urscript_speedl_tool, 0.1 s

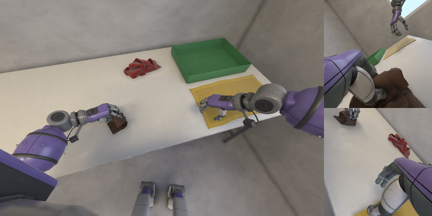R 217 463 256, 0 100 0, -76 0 64, 51, tips 15 14 124, 21 80 125, 4 80 125, -12 80 121. L -218 516 272, 50 83 26, -74 56 -38, 9, tips 16 -27 124, 22 -51 126, 4 -50 127, -13 -48 122. Base. Head 5 58. Camera 565, 0 85 53, 100 0 0

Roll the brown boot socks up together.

speedl(in_tool([0.000, 0.000, 0.000, 0.00, 0.00, 0.00]), a=5) # right
rq_move(120) # right
set_thumb([0.000, 0.000, 0.000]) # right
set_index([0.000, 0.000, 0.000]) # right
set_middle([0.000, 0.000, 0.000]) # right
set_ring([0.000, 0.000, 0.000]) # right
speedl(in_tool([0.000, 0.053, -0.034, 0.54, -0.06, -0.06]), a=5) # left
rq_move(255) # left
set_thumb([0.000, 0.000, 0.000]) # left
set_index([0.000, 0.000, 0.000]) # left
set_middle([0.000, 0.000, 0.000]) # left
set_ring([0.000, 0.000, 0.000]) # left
set_base([0.000, 0.000, 0.00])
set_head([0.00, 0.00])
